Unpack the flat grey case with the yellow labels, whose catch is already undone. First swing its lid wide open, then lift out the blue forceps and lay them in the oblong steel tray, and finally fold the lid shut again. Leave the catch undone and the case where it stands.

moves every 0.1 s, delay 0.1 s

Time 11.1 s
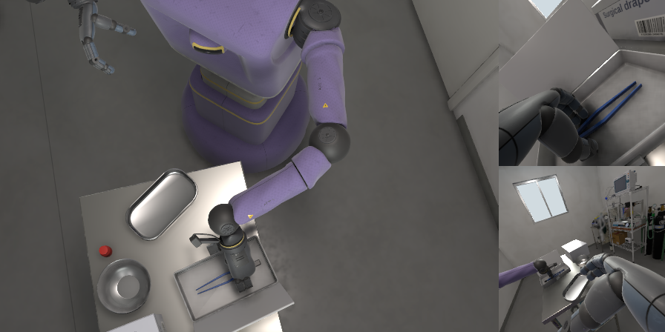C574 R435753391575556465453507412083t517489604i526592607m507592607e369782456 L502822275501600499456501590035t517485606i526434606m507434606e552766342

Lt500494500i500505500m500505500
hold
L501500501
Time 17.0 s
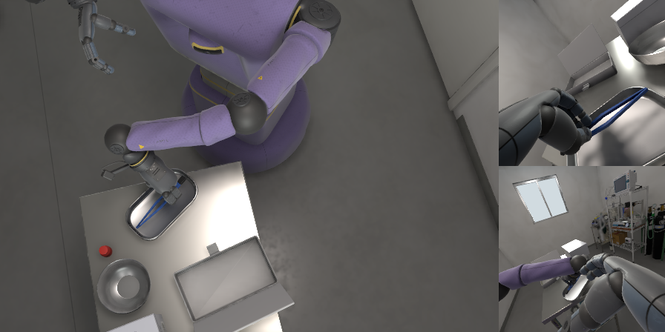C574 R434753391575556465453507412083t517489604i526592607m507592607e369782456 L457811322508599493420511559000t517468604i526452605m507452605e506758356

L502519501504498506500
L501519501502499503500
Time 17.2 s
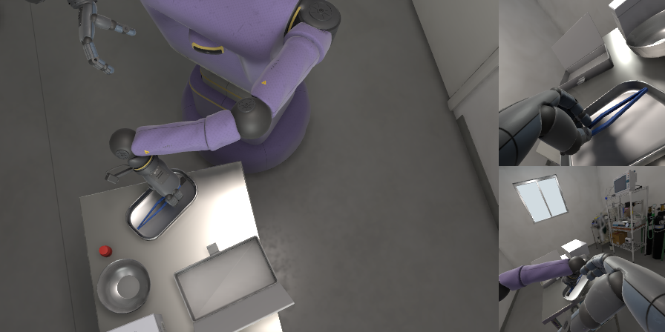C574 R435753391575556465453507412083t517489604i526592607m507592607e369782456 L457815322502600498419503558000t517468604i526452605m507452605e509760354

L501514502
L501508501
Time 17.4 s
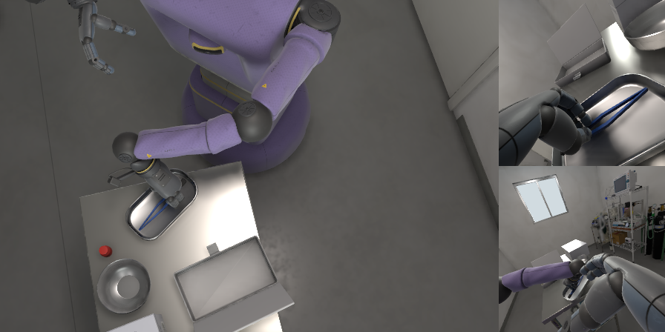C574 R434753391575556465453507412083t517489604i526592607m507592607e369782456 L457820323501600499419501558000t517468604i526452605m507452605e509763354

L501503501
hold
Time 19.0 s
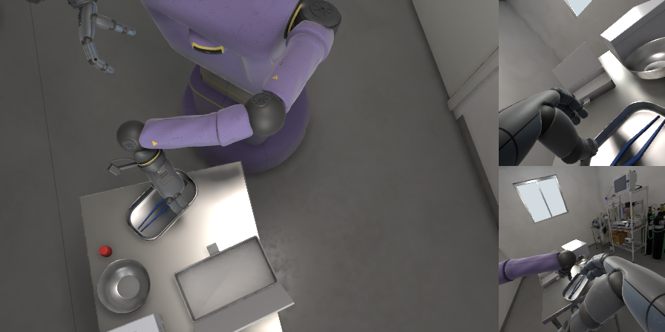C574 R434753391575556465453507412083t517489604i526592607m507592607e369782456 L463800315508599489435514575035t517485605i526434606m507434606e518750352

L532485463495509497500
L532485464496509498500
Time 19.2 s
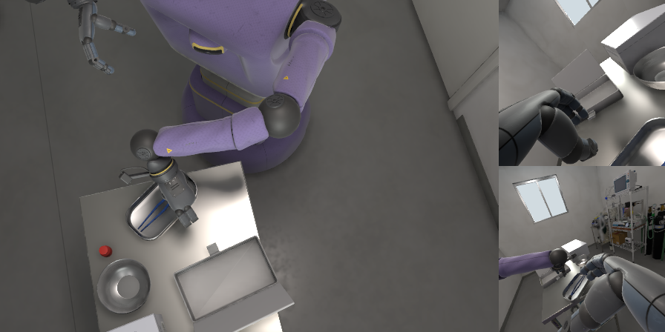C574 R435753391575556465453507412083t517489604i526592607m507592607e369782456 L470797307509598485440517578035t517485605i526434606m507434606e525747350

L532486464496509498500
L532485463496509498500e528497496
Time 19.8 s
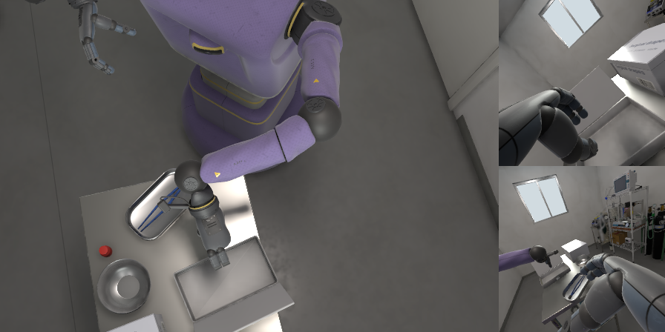C574 R435753391575556465453507412083t517489604i526592607m507592607e369782455 L491788282510596474458528587035t517485605i526434606m507434606e546745347

L532486464496509498500
L530486466496508498500e516503500
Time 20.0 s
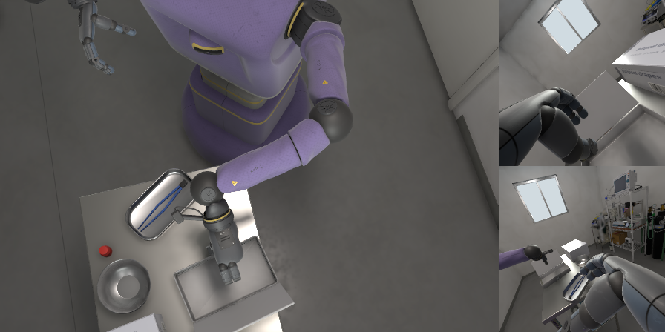C574 R435753391575556465453507412083t517489604i526592607m507592607e369782455 L498785273510595471465531588035t517485605i526434606m507434606e551746347

L527487469496508498500e512503500
L521489476496506498500e507503500
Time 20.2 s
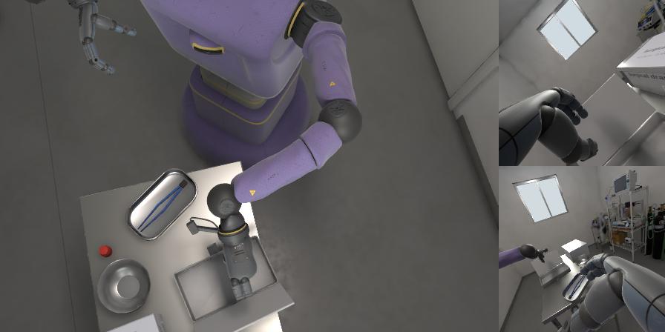C574 R435753391575556465453507412083t517489604i526592607m507592607e369782456 L505783265509594467471534589035t517485605i526434606m507434606e556746347

L515494484498504499500
L507495493499502500500
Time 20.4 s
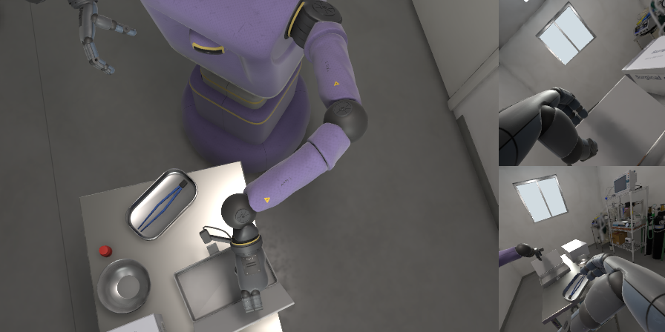C574 R435753391575556465453507412083t517489604i526592607m507592607e369783456 L510781259509593464476537590035t517485605i526434606m507434606e558747347

hold
L500498502
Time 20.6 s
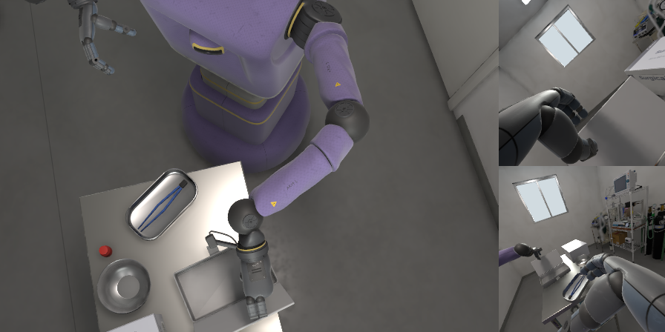C574 R435753391575556465453507412083t517489604i526592607m507592607e369782455 L512780257509593464478537590035t517485605i526434606m507434606e559747347

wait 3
L499498502
L499498503
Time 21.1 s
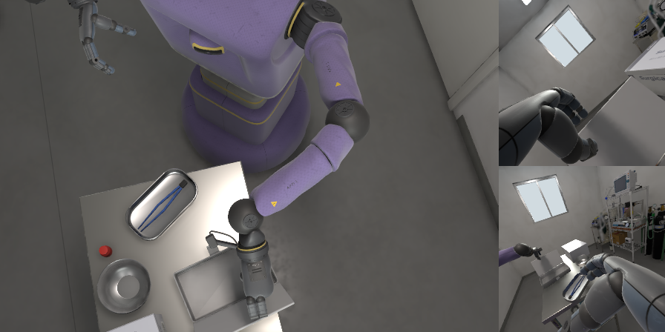C574 R435753391575556465453507412083t517489604i526592607m507592607e369782455 L512780257509593463478538590035t517485605i526434606m507434606e559747347

hold
hold
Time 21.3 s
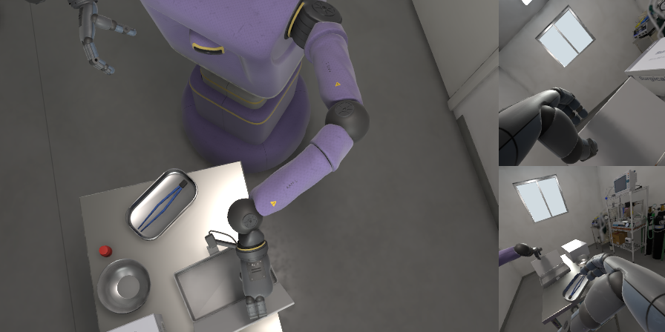C574 R435753391575556465453507412083t517489604i526592607m507592607e369782455 L511780257509593463478538590035t517485605i526434606m507434606e559747347

L504504492
L508510482
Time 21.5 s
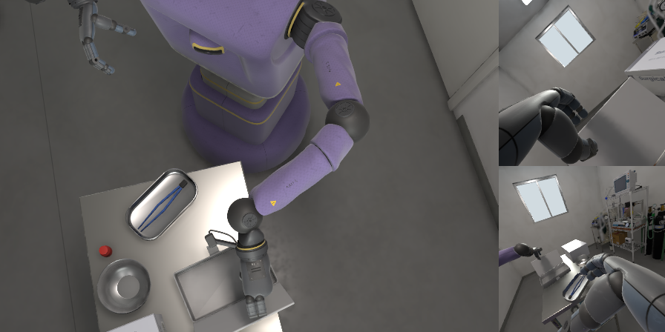C574 R435753391575556465453507412083t517489604i526592607m507592607e369782455 L511780258509593463478538590035t517485605i526434606m507434606e559747347

L509518479
L507521485
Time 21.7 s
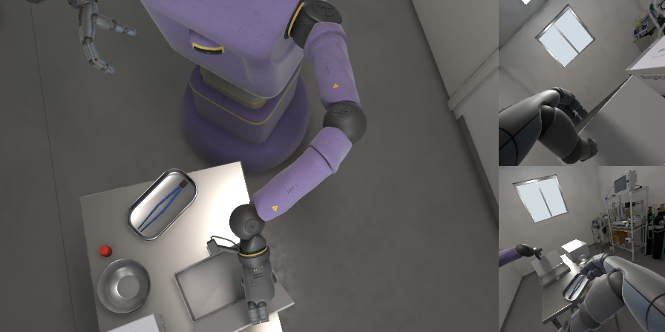C574 R435753391575556465453507412083t517489604i526592607m507592607e369782456 L513782253509593463478538590035t517485605i526434606m507434606e557749346

L499518504499500499500
L490511524497500499500
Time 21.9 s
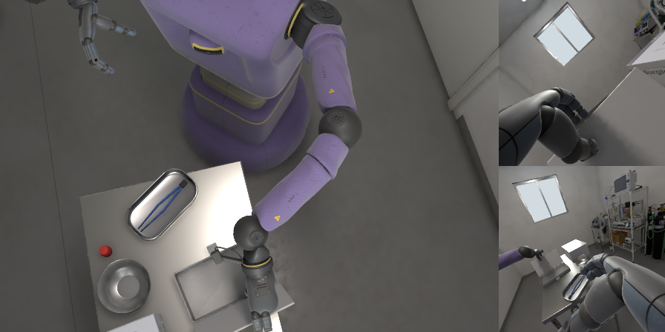C574 R435753391575556465453507412083t517489604i526592607m507592607e369782455 L515787249509593464478537590035t517485605i526434606m507434606e556752345

L484502537495500499500
L482498543494500499500
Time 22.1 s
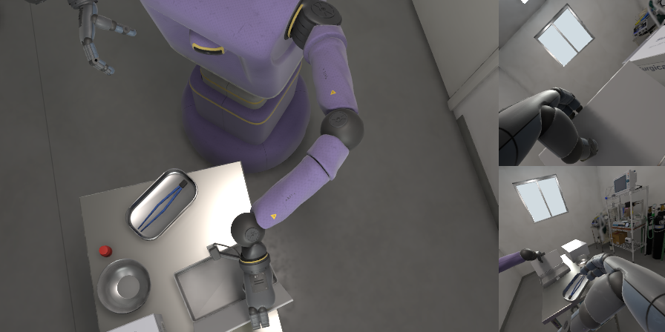C574 R435753391575556465453507412083t517489604i526592607m507592607e369782455 L512790254510592462478539589035t517485605i526434606m507434606e558752345

L480502545494500499500
L481509543494500499500
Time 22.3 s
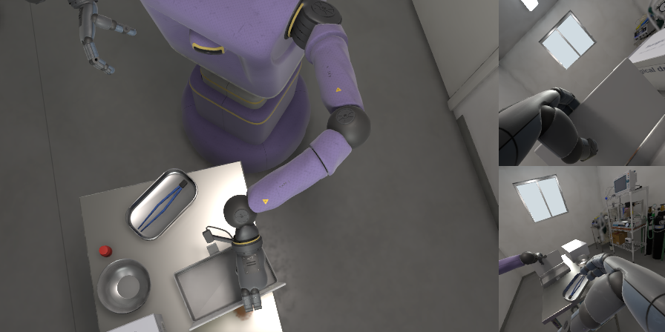C574 R435753391575556465453507412083t517489604i526592607m507592607e369782456 L508790263510590458478544587035t517485605i526434606m507434606e561751346

L482519539494500498500
L485527535494500498500
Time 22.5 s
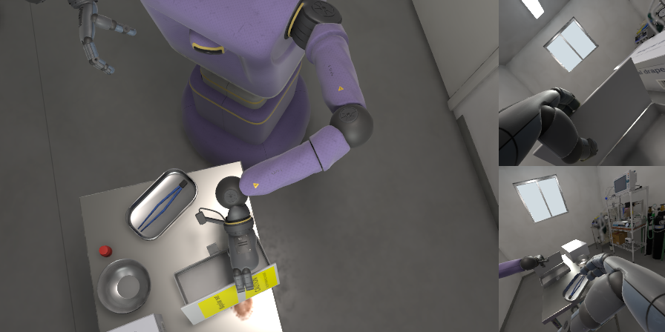C574 R435753391575556465453507412083t517489604i526592607m507592607e369782456 L504792272511588453479548585035t517485605i526434606m507434606e562751346

L488529528495501499500
L492528521496500500500
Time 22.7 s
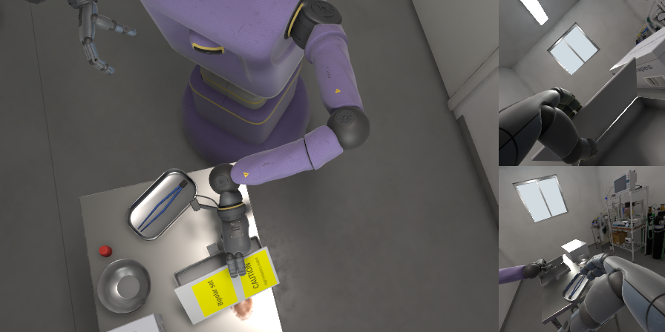C574 R435753391575556465453507412083t517489604i526592607m507592607e369782455 L500798279513585449480553583035t517485605i526434606m507434606e560753345

L495523514498500500500
L496517510e491506498
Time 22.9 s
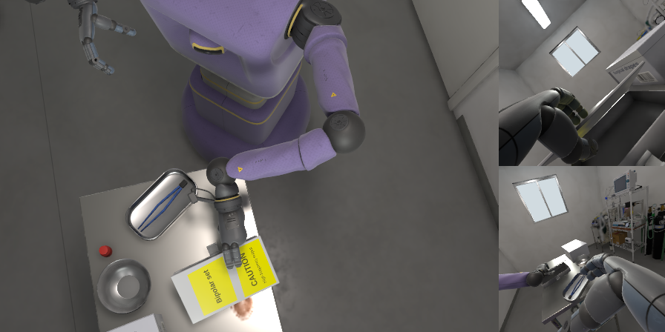C574 R435753391575556465453507412083t517489604i526592607m507592607e369782455 L498805284513583446480555581035t517485605i526434606m507434606e558756344

L497512508
L498509506
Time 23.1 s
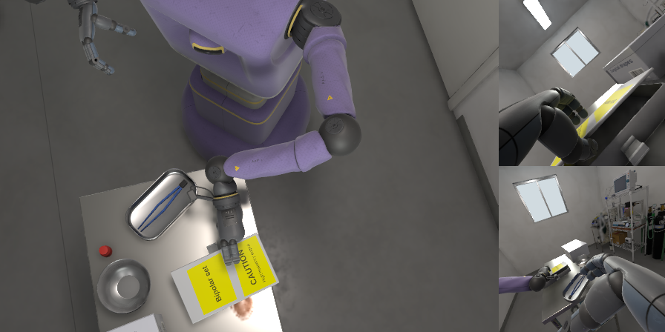C574 R435753391575556465453507412083t517489604i526592607m507592607e369782456 L497809286513583446480556581035t517485605i526434606m507434606e556757344

L499507504
L500504502
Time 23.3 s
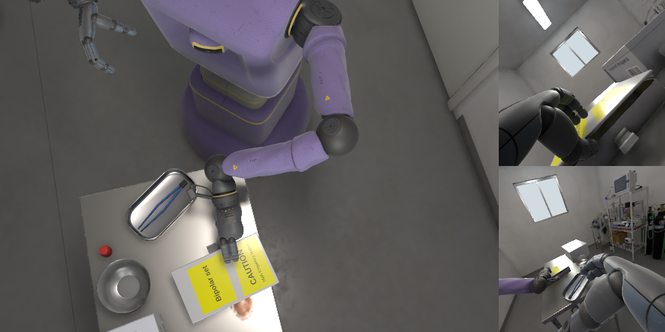C574 R435753391575556465453507412083t517489604i526592607m507592607e369782456 L497811287513583446480556581035t517485605i526434606m507434606e555758344

L501502501499500500500
L501502501
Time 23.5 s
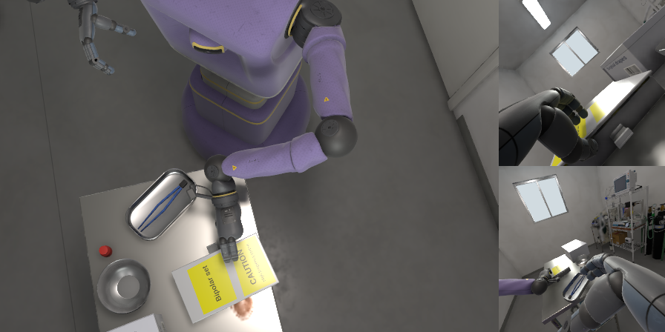C574 R435753391575556465453507412083t517489604i526592607m507592607e369782456 L497813287513583446480556581035t517485605i526434606m507434606e555759344

L500503501
L500504501
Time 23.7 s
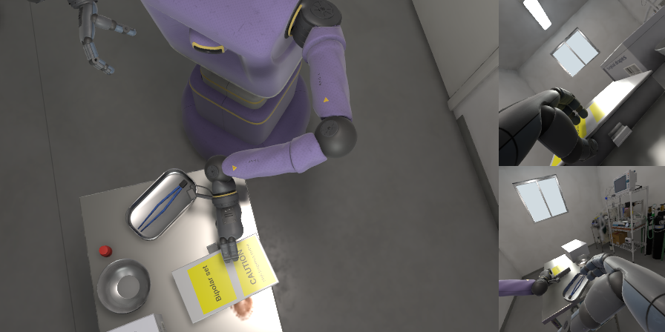C574 R435753391575556465453507412083t517489604i526592607m507592607e369782456 L497813287513583445480557580035t517485605i526434606m507434606e555760343

L500505501
L500505502
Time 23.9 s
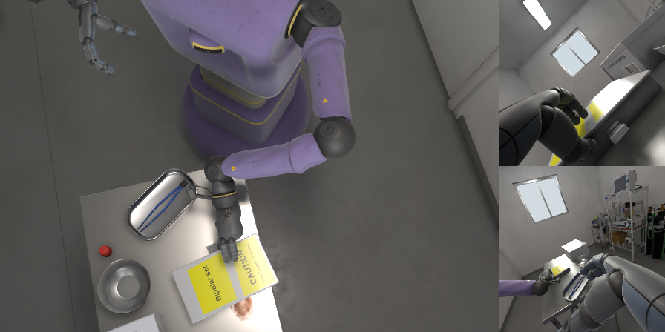C574 R435753391575556465453507412083t517489604i526592607m507592607e369782456 L496814287513582445480557580035t517485605i526434606m507434606e554760343

L500503502
hold
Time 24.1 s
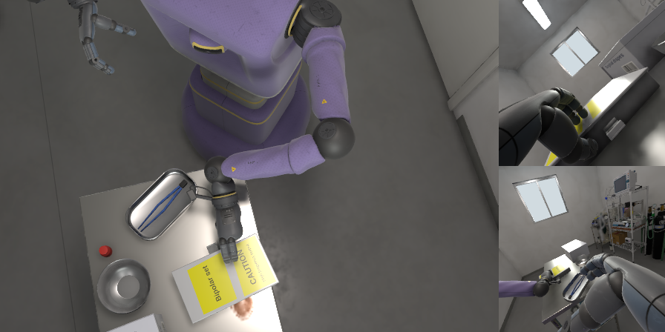C574 R435753391575556465453507412083t517489604i526592607m507592607e369782456 L496816287513583445480556580035t517485605i526434606m507434606e554761343

L501499501
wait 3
Lm500500501
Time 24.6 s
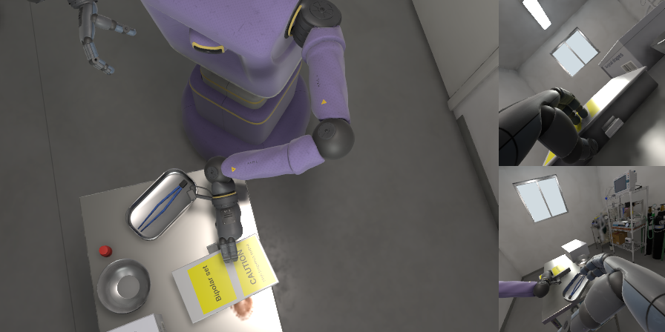C574 R435753391575556465453507412083t517489604i526592607m507592607e369782456 L496816287513582445480557580035t517485605i526434606m507434606e554761343

L502499500i500500501
hold
hold
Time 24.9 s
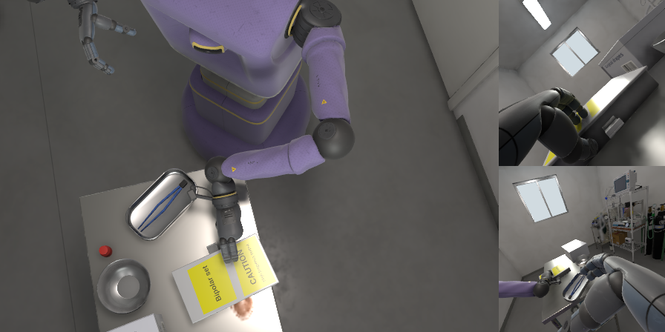C574 R435753391575556465453507412083t517489604i526592607m507592607e369782456 L497816287513582445480557580035t517485605i526434607m507434607e554761343

Lm500501500
Li500501500
L499497504t500512501i500488500m500488500
L496494510t500523500i500472499m500472499
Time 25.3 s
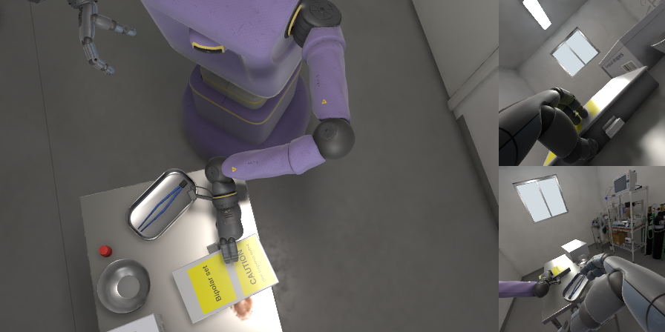C574 R435753391575556465453507412083t517489604i526592607m507592607e369782456 L497816287513582445480557580036t517485605i526434607m507434607e554761343

L494484514501500500500t500524498i500471498m500471498
L493473516502500501500i500483499m500483499
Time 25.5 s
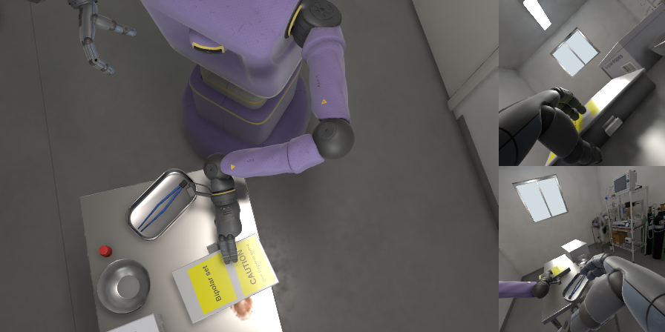C574 R435753391575556465453507412083t517489604i526592607m507592607e369782456 L495815290513583445480556580067t517500607i526417607m507417607e554761343

L493466520503500501500t500507498i500496499m500496499
L492465526504500501500
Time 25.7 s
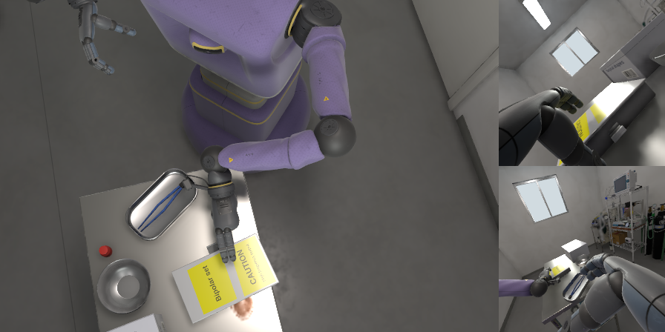C574 R435753391575556465453507412083t517489604i526592607m507592607e369782456 L494809294513584447480555581083t517509604i526406606m507406606e554758344

L491467530505500501500
L492471532505500501500
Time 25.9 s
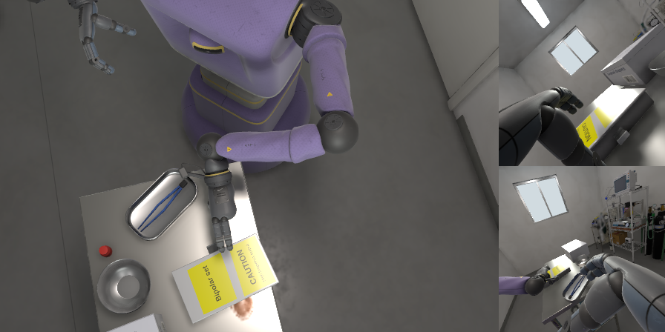C574 R435753391575556465453507412083t517489604i526592607m507592607e369782456 L492801300512586450480552583083t517511604i526408606m507408606e555755344

Re499501500 L494477528504500500500e494485504
L496484520503499500500
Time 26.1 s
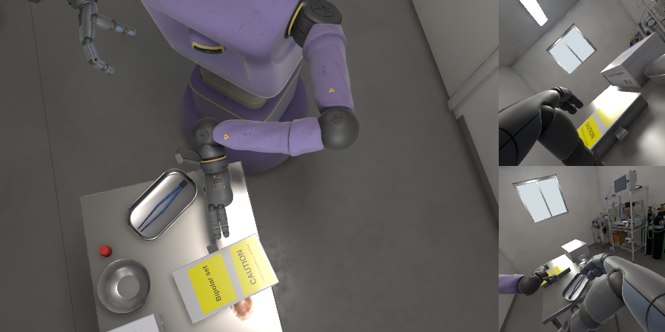C574 R435753391575556465453507412083t517489604i526592607m507592607e369782456 L490796307511588453479548585083t517511604i526408606m507408606e554752345

L497490512502499500500
hold
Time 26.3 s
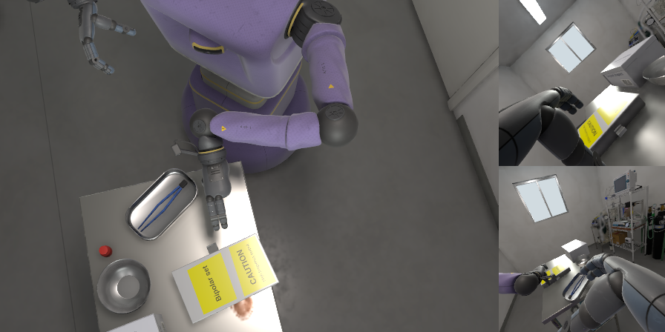C574 R435753391575556465453507412083t517489604i526592607m507592607e369782456 L489793310511589455479546586083t517511604i526408606m507408606e553749346

L501498502
hold
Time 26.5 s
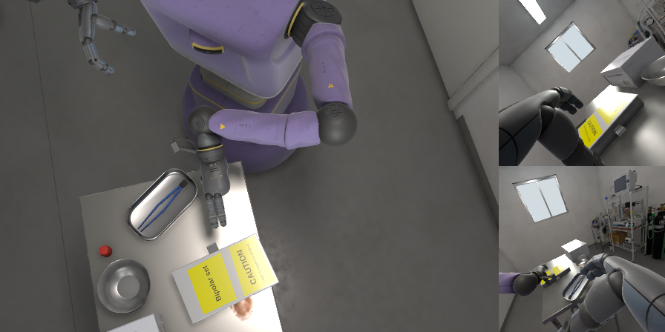C574 R435753391575556465453507412083t517489604i526592607m507592607e369782456 L489792311511589455479546586083t517511604i526408606m507408606e553748346

hold
hold
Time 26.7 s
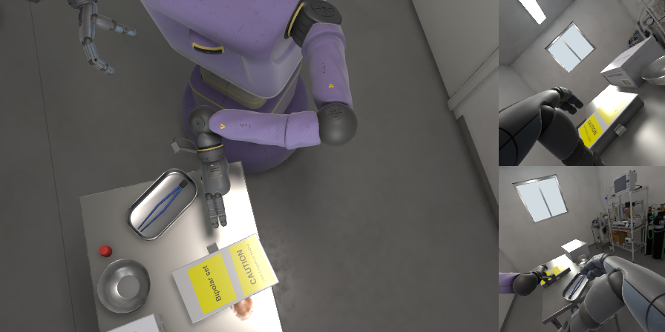C574 R435753391575556465453507412083t517489604i526592607m507592607e369782456 L489792311511589455479546586083t517511604i526408606m507408606e553748346

hold
hold
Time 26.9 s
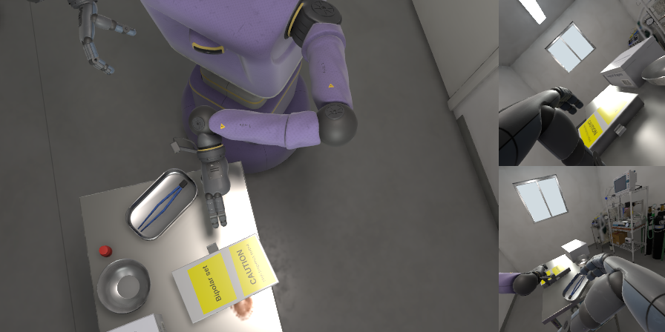C574 R435753391575556465453507412083t517489604i526592607m507592607e369782456 L489792311511589455479546586083t517511604i526408606m507408606e553748346

hold
hold
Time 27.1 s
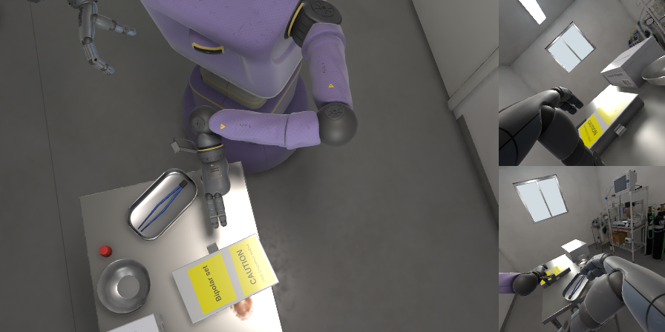C574 R435753391575556465453507412083t517489604i526592607m507592607e369782456 L489792311511589455479546586083t517511604i526408606m507408606e553748346

hold
hold
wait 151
done
